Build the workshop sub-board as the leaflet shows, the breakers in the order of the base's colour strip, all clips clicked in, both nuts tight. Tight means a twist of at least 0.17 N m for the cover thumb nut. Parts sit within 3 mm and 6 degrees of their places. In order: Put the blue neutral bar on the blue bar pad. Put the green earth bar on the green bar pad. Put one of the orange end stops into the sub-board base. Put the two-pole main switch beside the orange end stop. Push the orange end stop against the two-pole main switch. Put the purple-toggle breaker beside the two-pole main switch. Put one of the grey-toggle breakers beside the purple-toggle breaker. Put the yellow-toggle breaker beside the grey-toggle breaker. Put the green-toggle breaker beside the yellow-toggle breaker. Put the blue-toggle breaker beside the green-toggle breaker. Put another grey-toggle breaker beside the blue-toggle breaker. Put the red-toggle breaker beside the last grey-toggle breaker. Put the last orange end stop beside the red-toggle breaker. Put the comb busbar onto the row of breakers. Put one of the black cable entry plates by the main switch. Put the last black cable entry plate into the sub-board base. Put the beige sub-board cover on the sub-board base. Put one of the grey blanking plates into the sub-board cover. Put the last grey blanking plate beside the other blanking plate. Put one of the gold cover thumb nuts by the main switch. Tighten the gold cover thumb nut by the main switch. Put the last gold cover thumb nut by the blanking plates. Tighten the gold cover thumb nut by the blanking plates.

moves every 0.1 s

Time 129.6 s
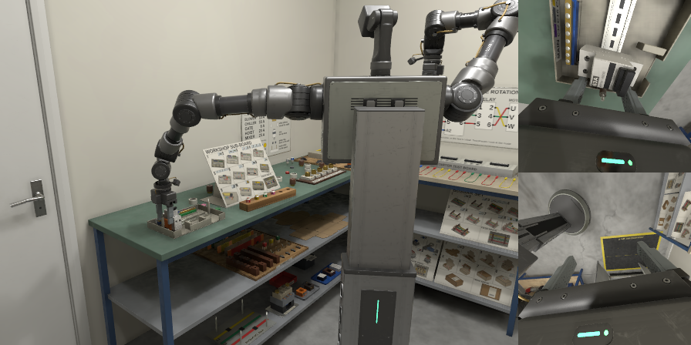C514 R672526658500600500554500584110e713454610 L403646622500600500576500436058e438530596

hold
L500502500
L500500500
L500500500500500500460
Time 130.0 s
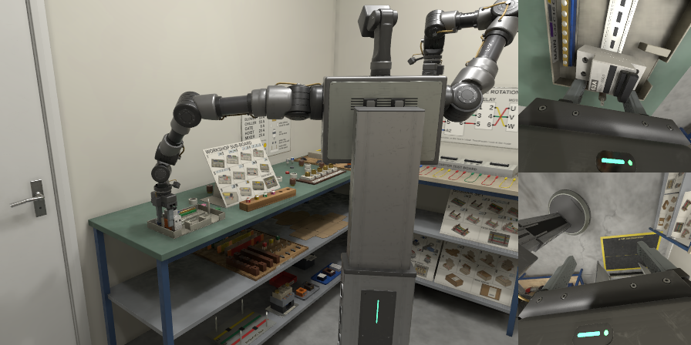C514 R672526658500600500554500584110e713454610 L403648622500600500577500436058e439530598

L501500500500500500460
L500500500500500500460
hold
L500500500500500500490
L500500500500500500490
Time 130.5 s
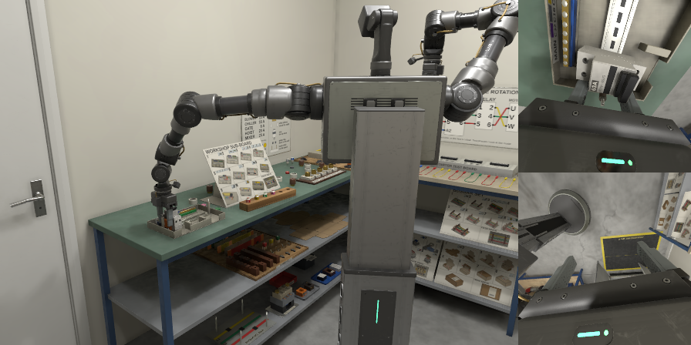C514 R672526658500600500554500584110e713454610 L403648622500600500577500436049e439530598

L500500500500500500490
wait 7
L499501500
hold
hold
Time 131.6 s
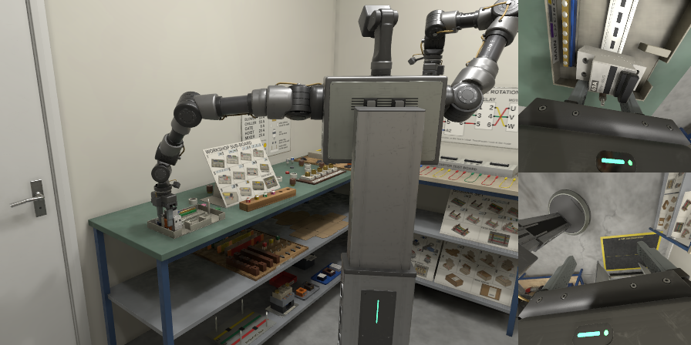C514 R672526658500600500554500584110e713454610 L403648622500600500577500436048e439531598

hold
L499505500
L499509500
L499513500
L500517500
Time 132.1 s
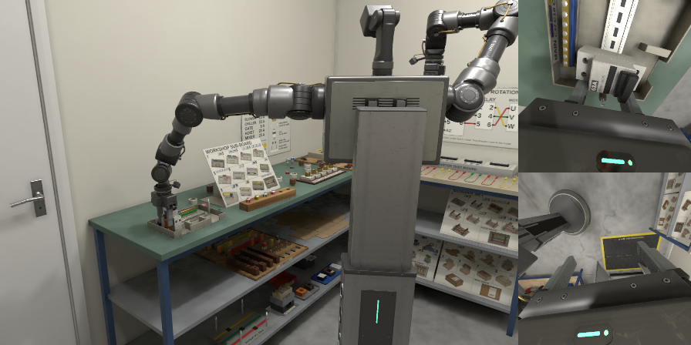C514 R673526658500600500554500584110e713454610 L403648622500600500577501436048e439531600

hold
hold
L500517500
L495505501
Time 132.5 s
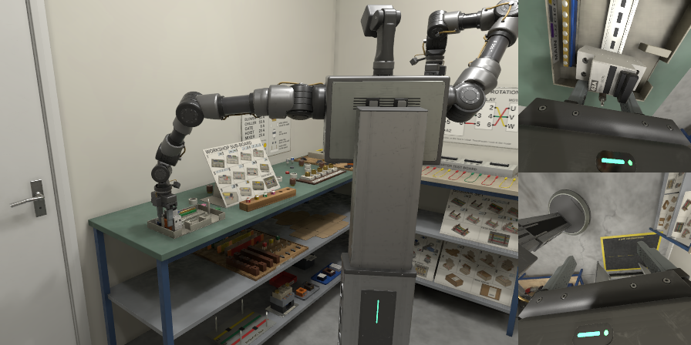C514 R673526658499600500554501584110e713455610 L403648622499600501577501436049e439531600

R493499502
L495505501500500500500
hold
hold
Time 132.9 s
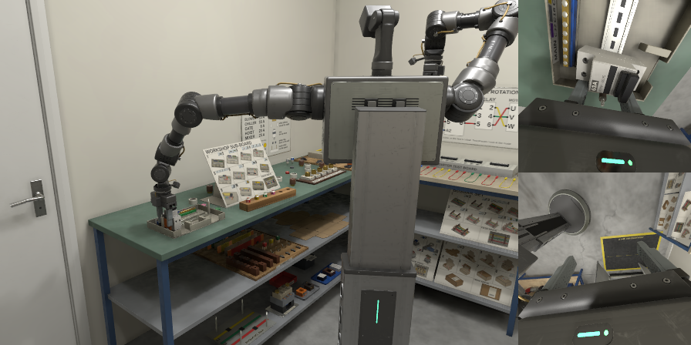C514 R672526658500600500554500584110e713455610 L403648622500600501576500435049e439531599

R497499501 L497504500
L497503500
L498503500
L498502500
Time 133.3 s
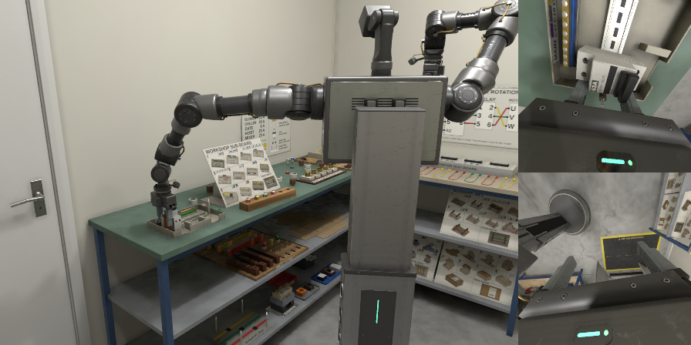C514 R672526658500600500554500584110e713455610 L403648622500600501576500435049e439531599

L499501500
L499500500
hold
L499498500
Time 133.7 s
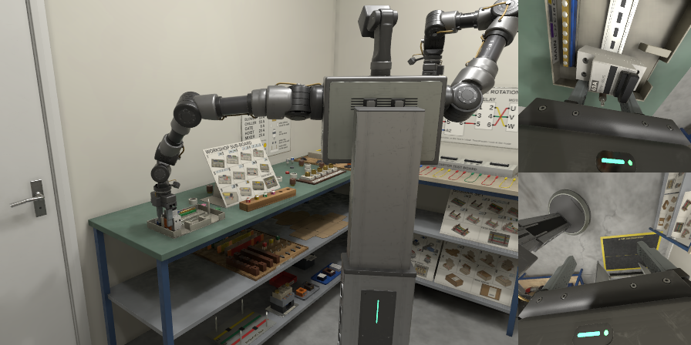C514 R672526658500600500554500584110e713455610 L403648622500600501576500435049e439530598

hold
hold
hold
hold
L500497500
